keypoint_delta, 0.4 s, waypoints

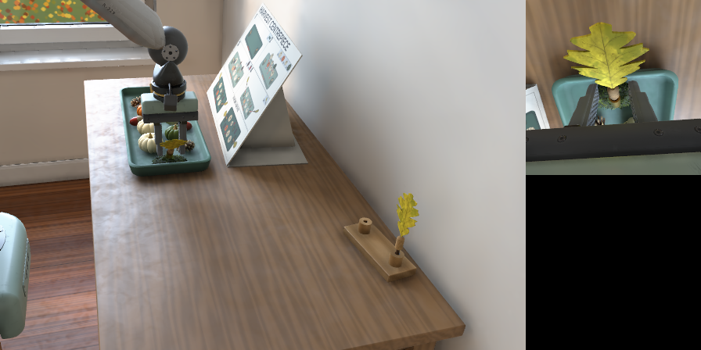R -161 571 1025, 0 100 -1, -96 0 -26, 36. Camera 635, 3 52 85, 100 -6 0

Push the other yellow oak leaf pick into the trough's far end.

R501476501
